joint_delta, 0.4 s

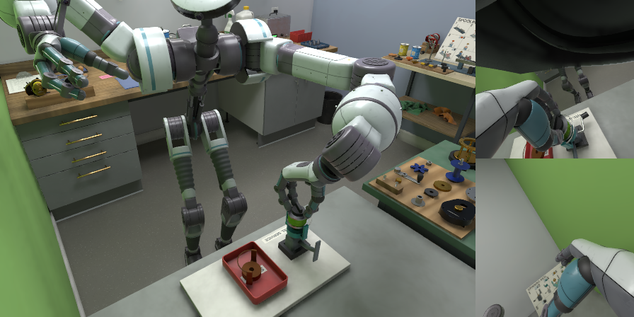R joints 55 140 -25 135 -54 -13 -109, 595 -349 517, 57 73 -38, 82 -54 19, 119, tips 21 -14 152, 30 130 154, 6 130 155. L joints 123 25 -91 75 127 -102 -105, 727 46 172, 0 0 -100, 93 36 0, 30, tips 22 -32 153, 34 -82 155, 9 -83 154. Torso joints 380. Base. Camera 1271 -335 735, -78 31 -54, 37 93 0

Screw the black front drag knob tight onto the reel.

R496500498500500496499500t500500500i500500500m500500500 L495617504631479784893509t500504500i500494500m500496500 T502 B500500500
